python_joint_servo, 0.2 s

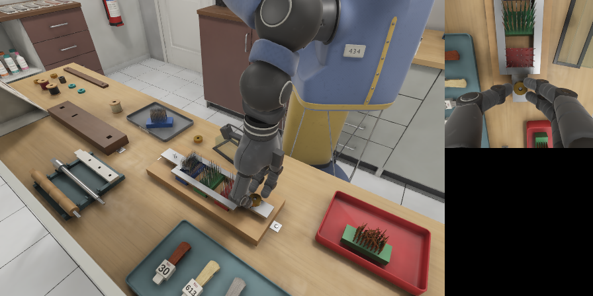R joints -37 133 31 111 -64 26 1, 695 -433 76, -1 1 -100, -77 64 1, 22, tips 0 -23 175, 15 18 176, -15 25 178. Torso joints 496. Base. Camera 1036 -486 512, -75 -3 -66, -3 100 -1
arm.servo_j([-0.640, 2.319, 0.542, 1.936, -1.123, 0.452, 0.023])
arm.gripper.move(0.022)
arm.move_thumb(0.000, -0.023, 0.175)
arm.move_index(0.015, 0.018, 0.176)
arm.move_middle(-0.015, 0.025, 0.178)
torso.move(0.496)
base.move(0.000, 0.000, 0.000)

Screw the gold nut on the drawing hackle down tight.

arm.servo_j([-0.587, 2.326, 0.538, 1.930, -1.155, 0.497, 0.007])
arm.gripper.move(0.037)
arm.move_thumb(0.000, -0.031, 0.176)
arm.move_index(0.015, 0.029, 0.177)
arm.move_middle(-0.015, 0.031, 0.178)
